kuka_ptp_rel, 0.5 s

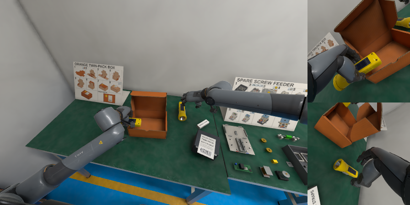R joints 84 62 -97 97 92 -23 -31, 669 -132 949, 38 -10 -92, 25 97 0, 60, tips 16 9 123, 27 85 125, 6 85 125, -16 85 121. L joints 1 46 -27 134 7 -76 52, 501 215 937, 14 1 -99, -99 -6 -14, 36, tips 17 -19 123, 26 -72 125, 6 -72 125, -15 -72 121. Torso joints 682. Base. Head 9 43. Camera 132 14 1443, 72 12 -68, 16 -99 0

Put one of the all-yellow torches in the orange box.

R: PTP_REL {A1 -5.85, A2 -12.22, A3 13.15, A4 -22.46, A5 20.11, A6 -13.80, A7 -31.80}
R: GRIP(60.0)
L: PTP_REL {A1 11.15, A2 -12.47, A3 -16.09, A4 -13.72, A5 -20.71, A6 1.86, A7 10.04}
L: GRIP(21.0)
